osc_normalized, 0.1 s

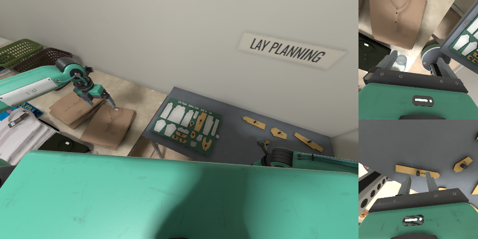R 263 -397 47, 1 0 -100, 41 -91 1, 41. L 486 438 250, 0 0 -100, 0 -100 0, 110. Base. Camera 122 5 746, 52 4 -86, 7 -100 0

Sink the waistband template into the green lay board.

[-0.001, 0.006, -0.035, 0.000, 0.000, 0.000, 0.26, 0.000, 0.000, 0.000, 0.000, 0.000, 0.000, -1.00, 0.000, 0.000, 0.000]
